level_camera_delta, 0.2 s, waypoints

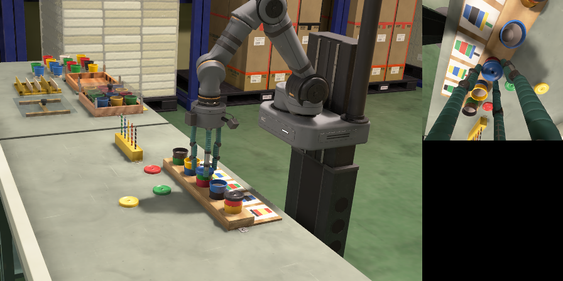R 19 623 1480, 0 100 -1, 11 -1 -99, 54. Base. Camera 706, 2 34 94, 100 -6 0

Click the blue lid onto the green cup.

R500510500500500500490 B500500500
